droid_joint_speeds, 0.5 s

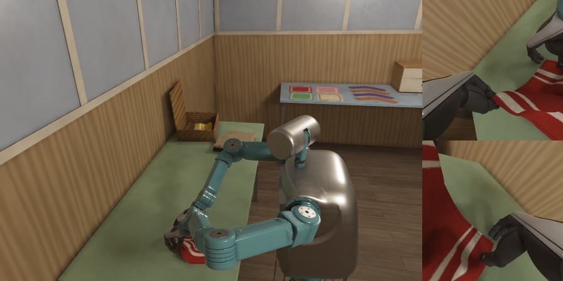R joints 100 9 -117 86 50 -59 95, 573 -6 21, 0 0 -100, 100 5 0, 42, tips 15 18 124, 21 75 125, 4 75 125. L joints 111 44 -116 111 53 -56 77, 553 179 98, 0 0 -100, -99 11 0, 0, tips 13 -45 124, 22 -48 125, 7 -50 125. Torso joints 254. Base. Camera 177 1078 1040, 21 -88 -43, -98 -22 -3

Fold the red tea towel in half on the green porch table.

[-0.04, -0.01, -0.01, -0.03, -0.03, 0.02, 0.01, 0.56, 0.000, 0.000, 0.000, 0.000, 0.000, 0.000, 0.000, 0.000, 0.000, 0.00, 0.00, 0.00, 0.00, 0.00, 0.00, 0.00, 1.00, 0.000, 0.000, 0.000, 0.000, 0.000, 0.000, 0.000, 0.000, 0.000, 0.000, 0.000, 0.000, 0.000]
